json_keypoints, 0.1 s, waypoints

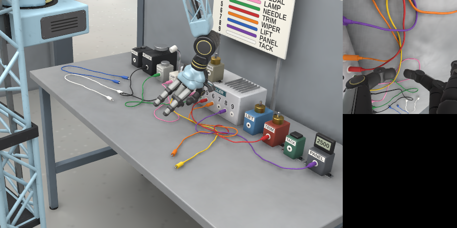R 669 -49 60, -5 27 -96, -99 7 8, 17, tips 0 -21 158, 30 125 157, 0 19 160, -30 125 157. Camera -596 -1159 866, 65 61 -45, 70 -72 4
{"arm": {"points": [675.2, -81.3, 175.8, 687.0, -50.3, 59.0, 650.6, -47.7, 61.8], "thumb": [0.0, -21.2, 157.7], "index": [30.3, 124.7, 156.6], "middle": [0.0, 18.7, 159.8], "ring": [-30.3, 124.5, 156.9]}}

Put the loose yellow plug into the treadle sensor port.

{"arm": {"points": [675.3, -81.4, 173.8, 686.4, -50.1, 57.0, 649.6, -48.5, 59.8], "thumb": [0.0, -21.9, 158.2], "index": [30.3, 124.2, 156.8], "ring": [-30.3, 124.2, 157.0]}}
